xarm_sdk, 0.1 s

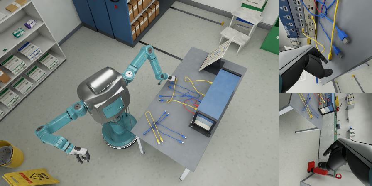R 433 -408 1181, 49 -28 -82, 49 87 0, 15, tips 15 26 124, 15 68 126, 6 44 74. L 150 694 839, -39 58 -72, -83 -56 0, 14, tips 15 -27 124, 15 -67 125, 6 -44 75. Base. Camera 970 -208 2526, -45 26 -85, 62 78 -9
right.set_servo_cartesian([432.6, -407.7, 1181.2, 179.7, 34.4, 150.2])
right.set_gripper_position(129)
right.move_thumb(15.1, 26.1, 124.5)
right.move_index(15.1, 67.6, 125.8)
right.move_middle(6.0, 43.7, 74.1)
left.set_servo_cartesian([149.7, 694.1, 839.3, 179.8, 44.2, -56.3])
left.set_gripper_position(122)
left.move_thumb(15.4, -26.5, 124.1)
left.move_index(15.1, -67.0, 125.0)
left.move_middle(6.3, -43.5, 74.7)
base.move(0.0, 0.0, 0.0)

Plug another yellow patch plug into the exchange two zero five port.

right.set_servo_cartesian([432.8, -407.6, 1181.1, 179.7, 34.4, 150.2])
right.set_gripper_position(128)
right.move_thumb(15.1, 25.4, 124.1)
right.move_index(14.8, 67.6, 125.8)
right.move_middle(5.8, 43.7, 74.0)
left.set_servo_cartesian([169.8, 706.6, 842.5, 179.2, 44.8, -53.6])
left.set_gripper_position(123)
left.move_thumb(15.4, -27.3, 123.8)
left.move_index(14.9, -67.2, 124.9)
left.move_middle(5.4, -43.5, 74.2)
base.move(0.0, 0.1, 0.0)
